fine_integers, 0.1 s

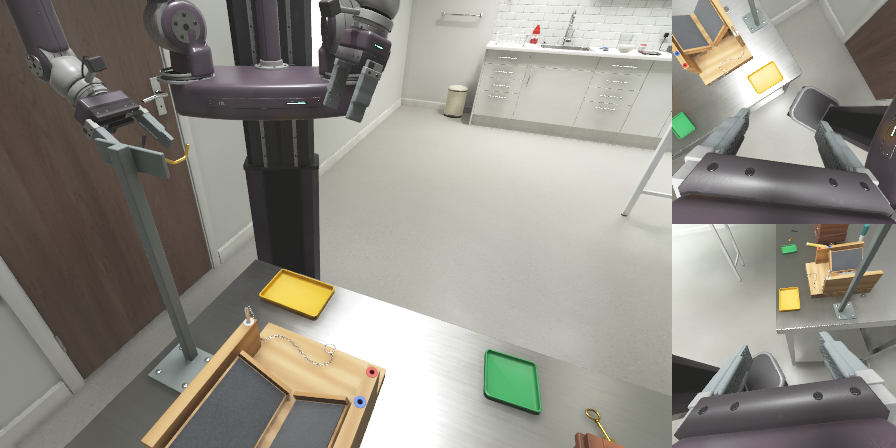R 284 -219 1118, 32 70 -64, 92 -39 3, 94. L 314 161 1205, 15 -33 -93, -94 -34 -3, 92. Base. Camera 950 106 1377, -83 6 -56, 6 100 1
28440,-21891,111822,-20717,-13939,-10000,9400,31397,16097,120474,23809,-16810,4818,9221,0,0,0

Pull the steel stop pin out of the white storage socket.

28545,-21887,111790,-20719,-13931,-9993,9400,34536,14342,118441,24501,-15867,4878,5221,14,1,1
